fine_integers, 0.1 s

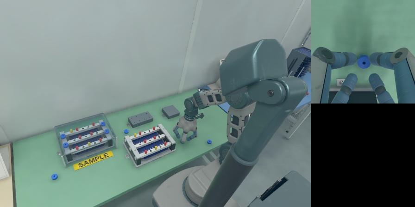R 363 -155 46, 0 0 -100, -69 72 0, 37, tips 0 -28 157, 28 0 158, 0 28 158, -28 0 158. Base. Camera -150 453 921, 62 -45 -64, -52 -85 10
36262,-15543,4594,11660,-29170,-15,3726,0,-2829,15744,2771,0,15800,0,2797,15780,-2802,0,15774,0,0,0

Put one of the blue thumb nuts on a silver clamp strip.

36206,-15524,4385,11657,-29179,-9,3782,0,-2834,15741,2779,0,15795,0,2807,15776,-2879,0,15786,2,3,-2
